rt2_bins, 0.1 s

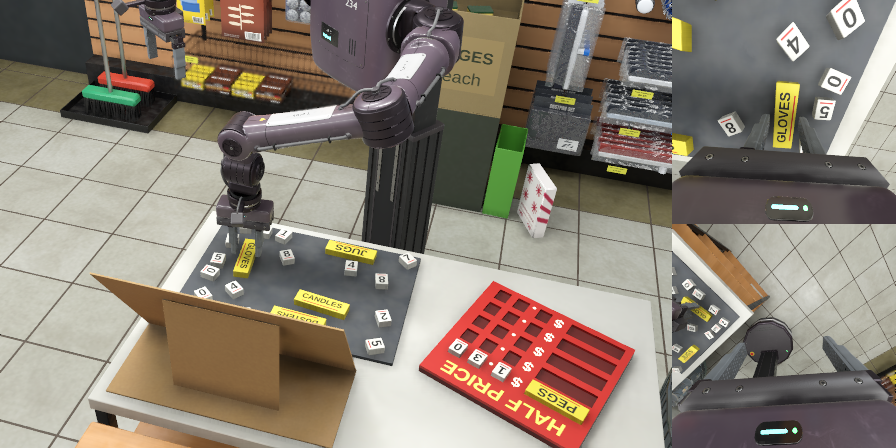R 462 -203 331, 0 0 -100, 0 -100 0, 110. L 491 138 46, 0 0 -100, 67 -74 0, 41. Base. Camera 1156 1171 1084, -52 -59 -62, -77 63 5

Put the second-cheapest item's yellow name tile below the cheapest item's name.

0 128 128 128 128 128 128 0 128 128 125 128 128 128 160 128 128 128
